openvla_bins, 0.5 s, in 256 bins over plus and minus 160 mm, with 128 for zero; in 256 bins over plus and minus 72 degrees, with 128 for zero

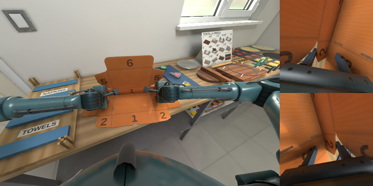R 104 -12 577, -8 -7 99, -6 -100 -7, 61. L -198 12 552, -8 -8 99, 10 99 8, 61. Base. Camera 418, 0 -74 -67

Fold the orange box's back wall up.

127 118 147 84 132 125 210 126 117 147 85 131 124 212 128 128 128
